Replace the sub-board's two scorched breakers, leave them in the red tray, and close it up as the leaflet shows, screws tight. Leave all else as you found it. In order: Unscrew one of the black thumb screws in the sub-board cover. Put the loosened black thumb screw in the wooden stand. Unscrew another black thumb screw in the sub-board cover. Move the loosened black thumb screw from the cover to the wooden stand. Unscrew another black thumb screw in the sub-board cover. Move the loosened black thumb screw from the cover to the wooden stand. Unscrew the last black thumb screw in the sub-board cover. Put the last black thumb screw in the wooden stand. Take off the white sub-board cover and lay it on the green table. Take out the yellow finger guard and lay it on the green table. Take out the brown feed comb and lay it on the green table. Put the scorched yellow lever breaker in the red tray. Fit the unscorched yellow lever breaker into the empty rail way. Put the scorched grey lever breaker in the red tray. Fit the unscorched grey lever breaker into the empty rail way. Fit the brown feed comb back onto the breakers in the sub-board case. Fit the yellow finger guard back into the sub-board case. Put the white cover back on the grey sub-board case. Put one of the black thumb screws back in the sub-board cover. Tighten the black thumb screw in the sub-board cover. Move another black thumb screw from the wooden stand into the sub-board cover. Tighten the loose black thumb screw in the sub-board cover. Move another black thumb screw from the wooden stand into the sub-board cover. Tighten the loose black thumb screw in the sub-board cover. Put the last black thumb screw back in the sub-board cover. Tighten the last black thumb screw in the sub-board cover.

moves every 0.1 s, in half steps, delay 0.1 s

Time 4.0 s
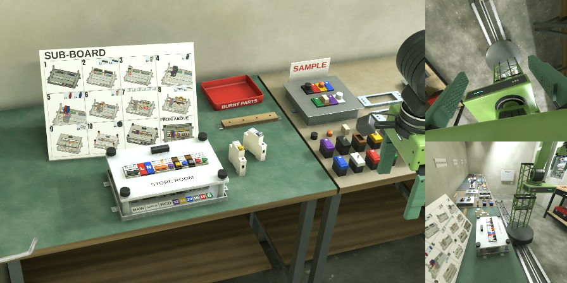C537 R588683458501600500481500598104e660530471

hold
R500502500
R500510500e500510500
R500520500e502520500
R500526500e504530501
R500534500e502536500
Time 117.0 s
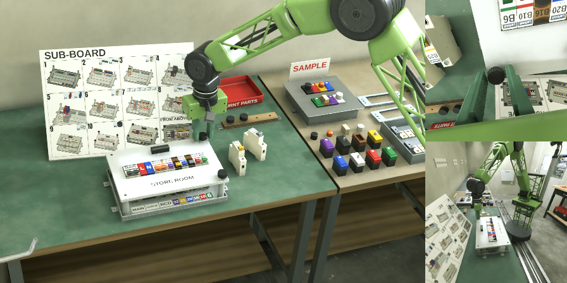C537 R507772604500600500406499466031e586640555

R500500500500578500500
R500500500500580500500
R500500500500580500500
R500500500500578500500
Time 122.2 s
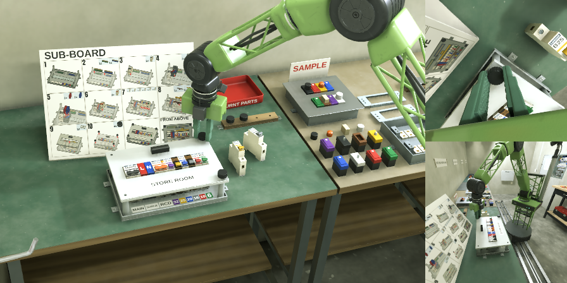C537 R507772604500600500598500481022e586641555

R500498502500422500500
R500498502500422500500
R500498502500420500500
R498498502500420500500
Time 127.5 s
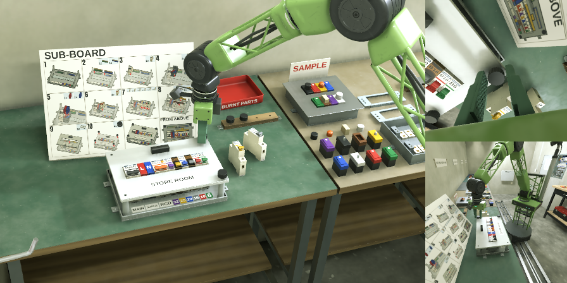C537 R507772604500600500521500598031e586640555

R500500500500580500500
R500500500500580500500
R500500500500578500500
R500500500500578500500
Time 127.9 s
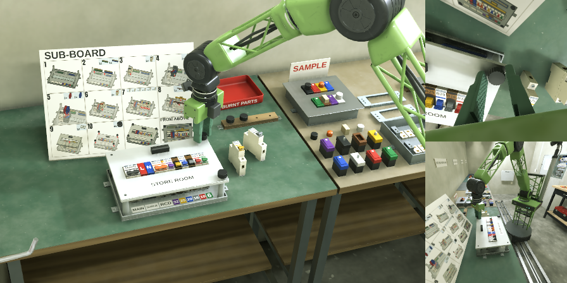C537 R507772604500600500573500568031e586641555

R502500500500578500500
R502500500500578500500
R500500500500580500500
R498500500500580500500
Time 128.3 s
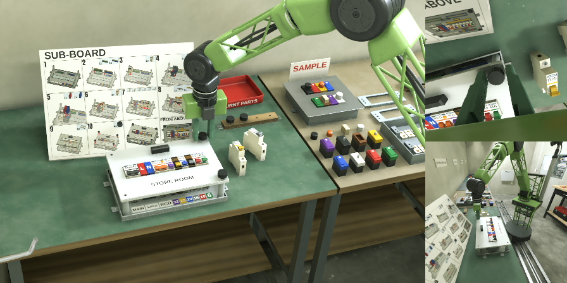C537 R507772604500600500599500514031e586641555

R500500500500578500500
R500500500500578500500
R500500500500578500500
R500500500500580500500
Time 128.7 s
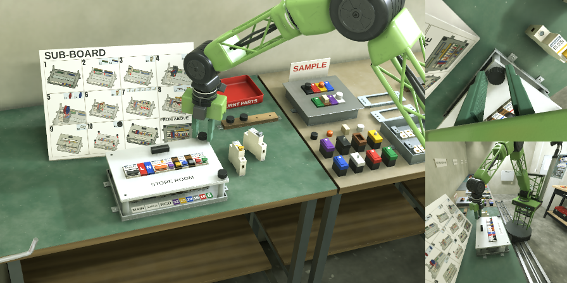C537 R507772604500600500589500455031e586641555

R500500500502580500500
R500500500502578500500
R500500500500578500500
R500500500500578500500
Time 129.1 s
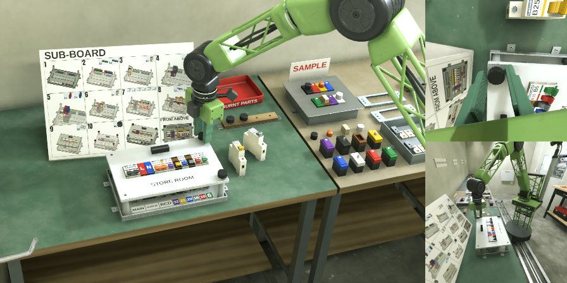C537 R507772604500600500547500412031e586640555

R500500500500578500500
R500500500500580500500
R500500500500580500500
R500500500500572500500
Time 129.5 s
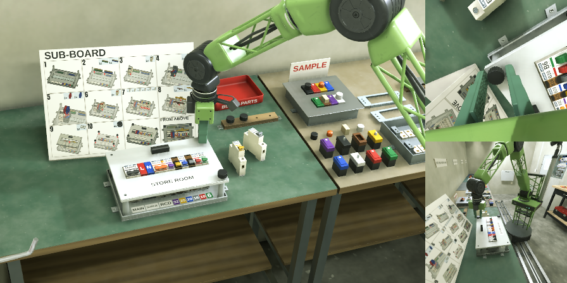C537 R507772604500600500488500401031e586641555

R500500500500544500500
R500500500500516500500
hold
hold
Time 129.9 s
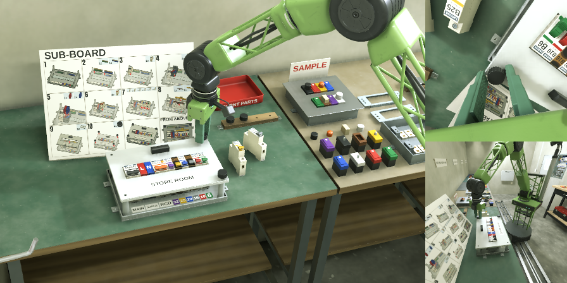C537 R507772604500600500461500408031e586641555

R500500500500466500479
R500500500500432500500
R500500500500420500500
R500500500500420500500
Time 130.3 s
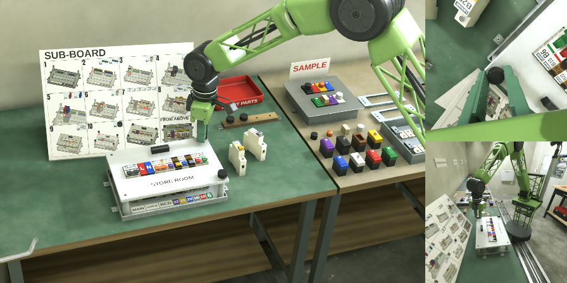C537 R507772604500600500493500400024e586641555

R500500500500422500500
R500500500500422500500
R500500500500420500500
R500500500500420500500
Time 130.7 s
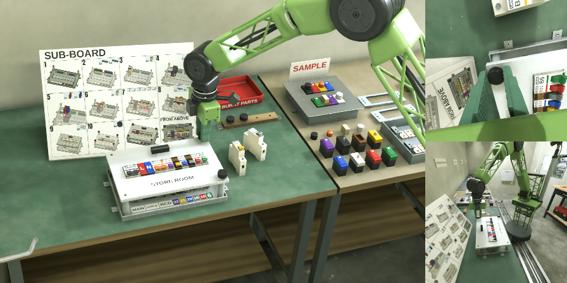C537 R507772604500600500552500414023e586640555

R500500500500420500500
R500500500500422500500
R500500500500422500500
R500500500500420500500
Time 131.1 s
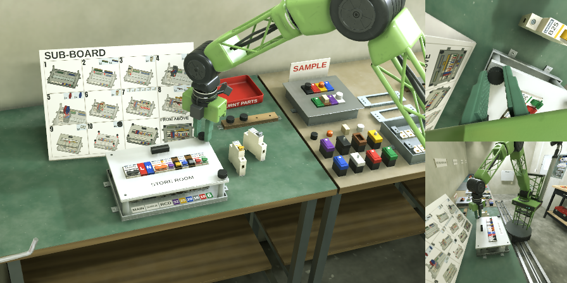C537 R507772604500600500591500460023e586640555

R500500500500420500500
R500500502500422500500
R500500502500422500500
R500500500500420500500
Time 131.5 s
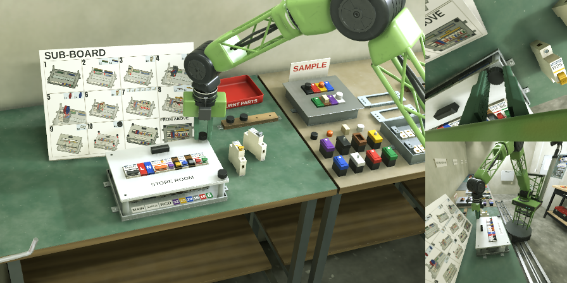C537 R507772604500600500598500519023e586640555

R500500500500420500500
R500500500500422498500
R500500502500422498500
R500500502500420500500
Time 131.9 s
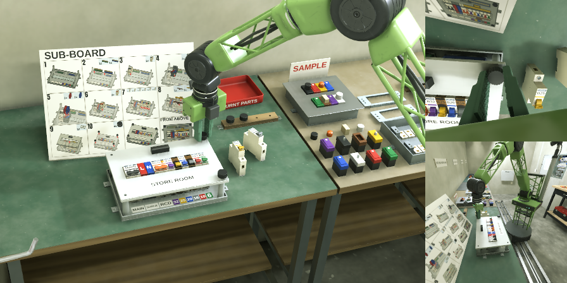C537 R507772604500600500575500567023e586640555

R500500502500420500500
R498500500500422498500
R498500500502422500500
R498500502500420500500
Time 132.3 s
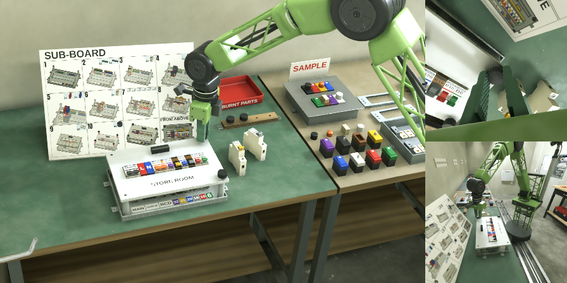C537 R507772604500600500516500599023e586640555

R500500502500420500500
R498500502502422500500
R498500500502422500500
R498500500500420500500
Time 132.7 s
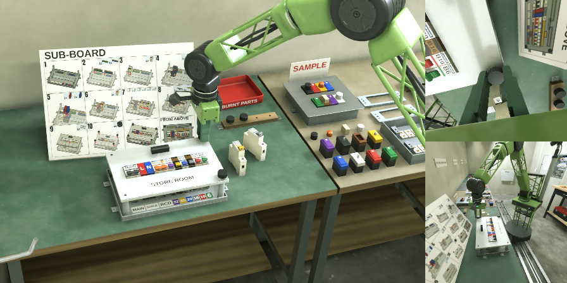C537 R507772604500600500456500590023e586640555

R498500500500420500500
R498500500502420500500
R498500500500422500500
R498500500500422500500
